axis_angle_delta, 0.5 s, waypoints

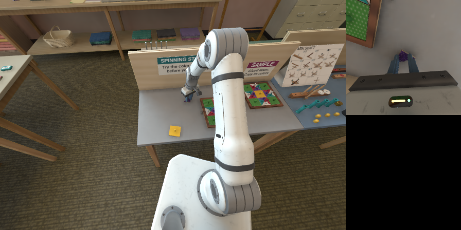R 585 210 23, 0 0 -100, -74 67 0, 22. Base. Camera -9 168 736, 52 14 -84, 25 -97 0

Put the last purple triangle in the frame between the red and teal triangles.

position: 0.0 0.0 0.0; gripper: 0.0
base: 0.0 0.0 0.0
